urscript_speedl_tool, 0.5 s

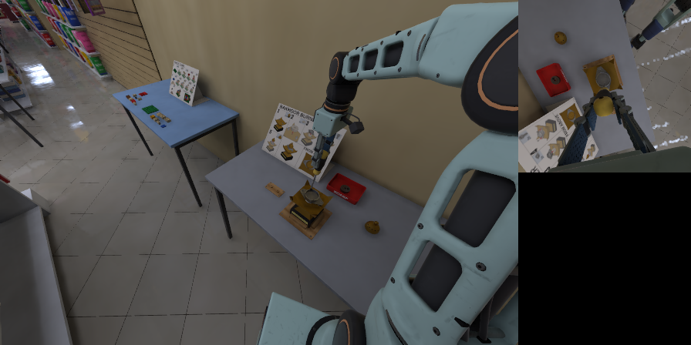R 207 413 465, 0 100 -1, -75 0 -67, 30. Base. Camera 749, 0 72 70, 100 0 0

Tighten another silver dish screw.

speedl(in_tool([0.075, 0.003, 0.000, -0.01, 0.00, -1.96]), a=5)
rq_move(216)
set_base([0.000, 0.000, 0.000])
